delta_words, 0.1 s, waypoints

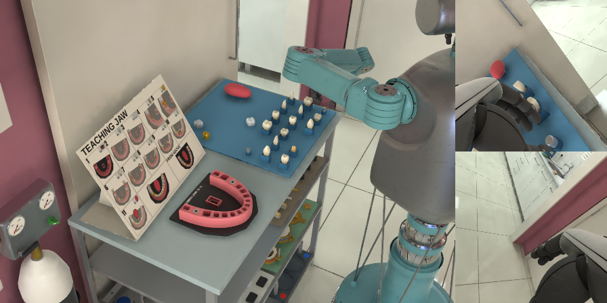R 731 861 1730, 0 100 0, -31 0 95, 96, tips 15 -12 123, 21 106 124, 4 106 125. L 353 1068 1620, 0 100 0, 88 0 -48, 29, tips 15 -25 124, 24 -69 125, 6 -69 125. Base. Camera 1133, 0 63 78, 100 -1 0

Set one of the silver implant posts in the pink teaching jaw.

R right 0 tipaway 0 L down 3 tipaway 0 close 2t500498500i500503500m500503500 B499500500
